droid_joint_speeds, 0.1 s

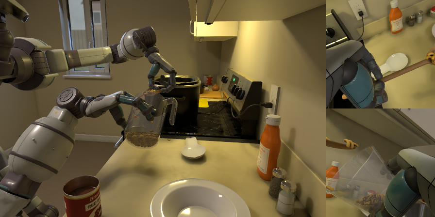R joints 53 25 -41 138 -38 -93 64, 666 -120 179, 78 -9 -62, 53 -42 74, 101, tips 20 -1 153, 30 123 155, 6 119 154. L joints 125 58 -86 117 81 -74 66, 677 166 224, -16 -23 -96, -99 1 16, 0, tips 25 -44 133, 28 -68 135, 9 -55 79. Torso joints 447. Camera 820 -718 393, -14 96 -26, 99 15 0

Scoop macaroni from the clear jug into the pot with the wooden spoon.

[-0.01, -0.02, 0.01, 0.00, 0.00, 0.00, 0.02, 0.28, 0.000, 0.000, 0.000, 0.000, 0.000, 0.000, 0.000, 0.000, 0.000, 0.03, 0.25, 0.15, -0.08, 0.24, -0.04, -0.28, 1.00, 0.000, 0.000, 0.000, 0.000, 0.000, 0.000, 0.000, 0.000, 0.000, -0.001]
